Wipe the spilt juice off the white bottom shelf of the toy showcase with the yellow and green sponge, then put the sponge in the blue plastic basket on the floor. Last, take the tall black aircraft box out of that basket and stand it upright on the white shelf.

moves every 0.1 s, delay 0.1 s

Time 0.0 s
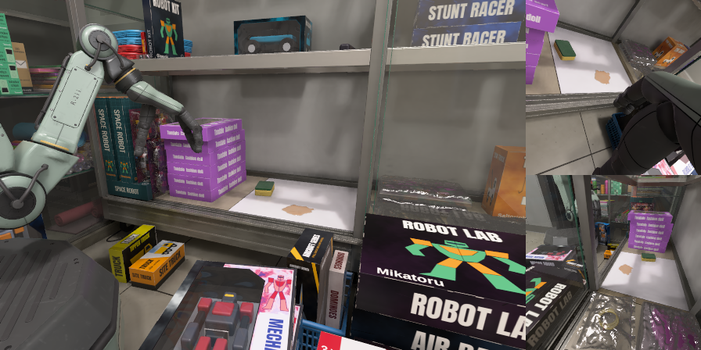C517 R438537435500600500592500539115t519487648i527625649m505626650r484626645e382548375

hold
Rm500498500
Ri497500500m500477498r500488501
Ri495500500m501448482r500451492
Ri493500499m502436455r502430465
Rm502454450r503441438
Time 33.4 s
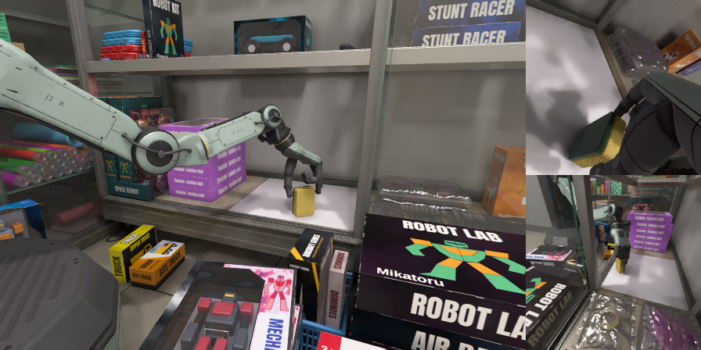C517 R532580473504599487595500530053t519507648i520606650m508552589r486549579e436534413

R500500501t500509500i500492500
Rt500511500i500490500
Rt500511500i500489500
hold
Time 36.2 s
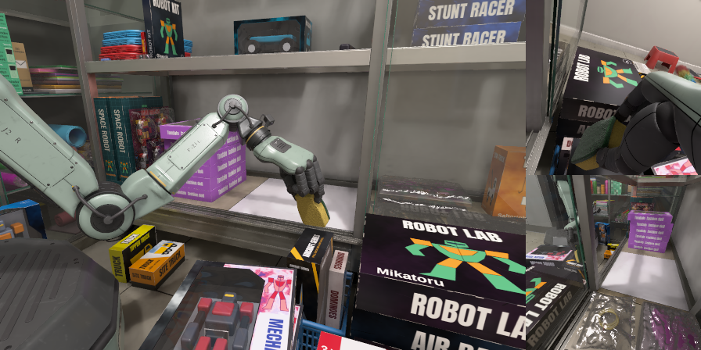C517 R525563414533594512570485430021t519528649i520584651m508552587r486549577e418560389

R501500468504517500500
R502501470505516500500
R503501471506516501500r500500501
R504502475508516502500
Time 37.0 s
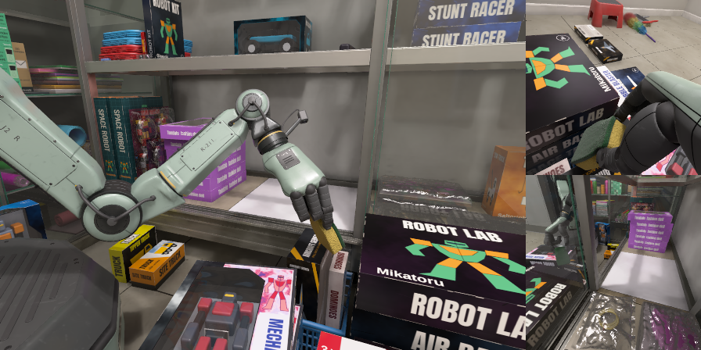C517 R528565390535592517528506404021t519528649i520584651m508552587r486549578e426557383

R505505483509512502500
R504504486507509502500
R502503490505506502500
R501501495503504501500
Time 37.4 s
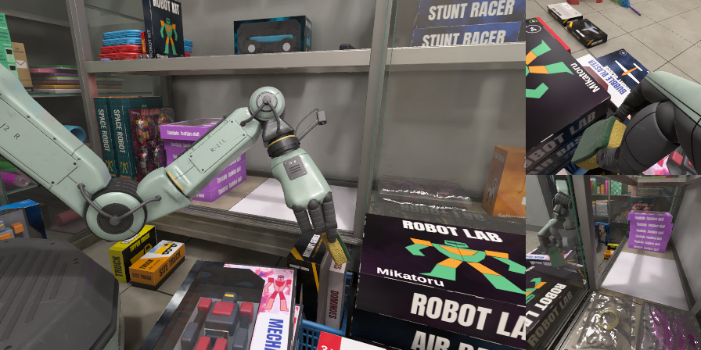C517 R529567384535591523512520403021t519528649i520585651m508552587r486549578e430555379

hold
hold
hold
R503509499502501504500
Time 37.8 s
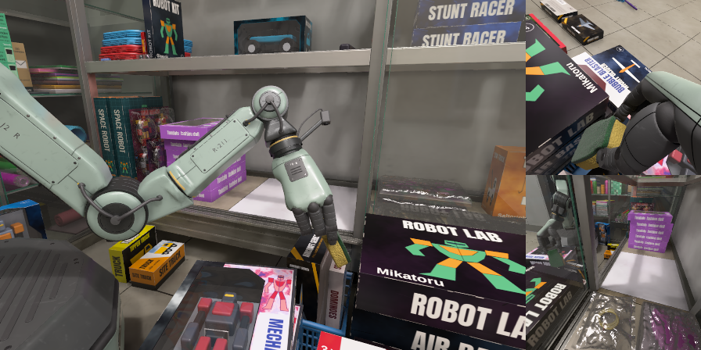C517 R530567383535591523510521403021t519528649i520585651m508552587r486549578e431555379

R505520498504503507500
R506526497505504509500
R507527498506504510500
R508528498506504511500
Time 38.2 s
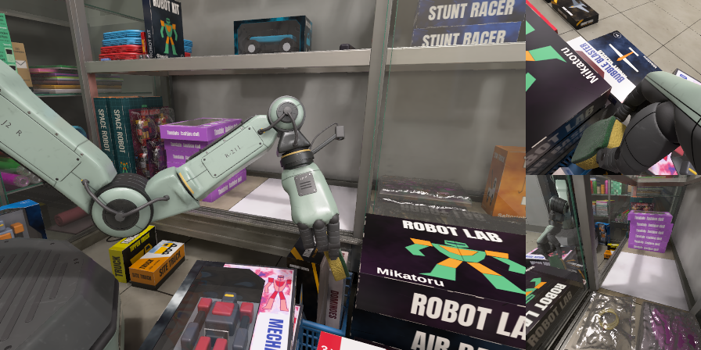C517 R531576382526592528502528404021t519528649i520585651m508552587r486549578e435552377

R507529498505504511500
R506528499503502511500
R507528501502500511500
R506529503500500510500
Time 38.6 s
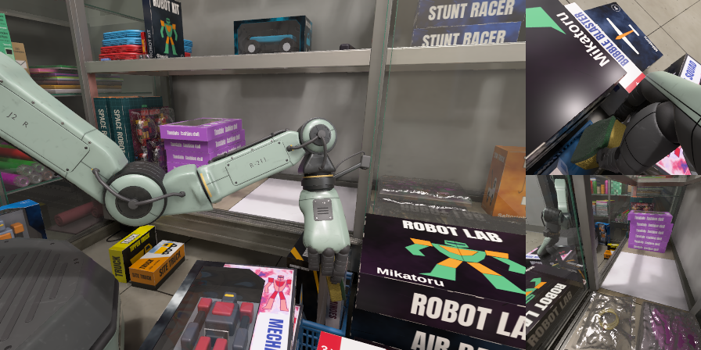C517 R534590382511594533493533406021t519528649i520585651m508552587r486549578e442546376

R504529503499499508500
R503528504499499506500
R502528503498500503500
R501525503498500501500
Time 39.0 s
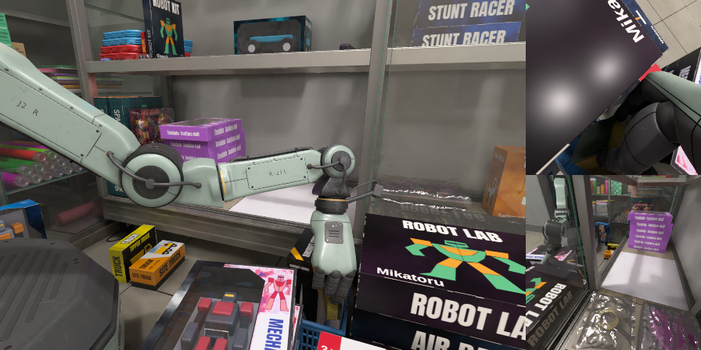C517 R535603384499595532489531406021t519528649i520585651m508552587r486549578e450538377

R501521502
R501518502
R500517502
R500510501
